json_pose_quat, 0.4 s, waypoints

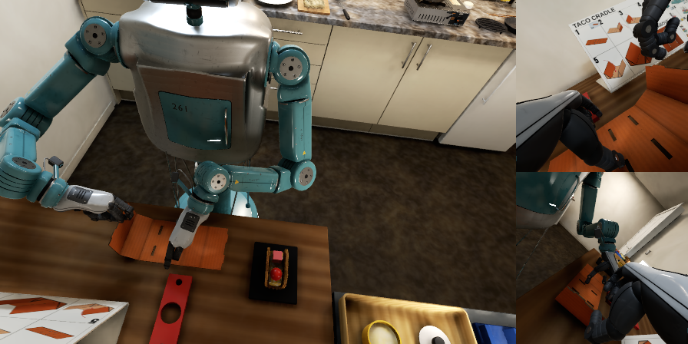R 437 -131 95, 0 26 -97, -1 97 26, 25, tips 16 19 106, 16 75 107, 6 44 74. L 463 6 24, 13 -31 -94, -99 5 -15, 52, tips 15 -1 124, 15 -92 125, 6 -44 74. Base. Camera 755 196 747, -63 0 -78, -11 99 8
{"right": {"position": [0.437, -0.131, 0.095], "rotation": [0.002, -0.004, 0.991, 0.131], "gripper": 0.025, "thumb": [0.016, 0.019, 0.106], "index": [0.016, 0.075, 0.107], "middle": [0.006, 0.044, 0.074]}, "left": {"position": [0.463, 0.006, 0.024], "rotation": [0.059, 0.670, -0.722, 0.161], "gripper": 0.052, "thumb": [0.015, -0.001, 0.124], "index": [0.015, -0.092, 0.125], "middle": [0.006, -0.044, 0.074]}, "base": [0.000, 0.000, 0.000]}

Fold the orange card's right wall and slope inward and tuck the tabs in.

{"right": {"position": [0.441, -0.183, 0.061], "rotation": [-0.001, -0.003, 0.977, 0.212], "gripper": 0.012, "thumb": [0.017, 0.026, 0.106], "index": [0.018, 0.065, 0.106], "middle": [0.006, 0.044, 0.073]}, "left": {"position": [0.463, 0.006, 0.011], "rotation": [0.050, 0.671, -0.721, 0.165], "thumb": [0.013, -0.001, 0.124], "middle": [0.006, -0.043, 0.074]}}
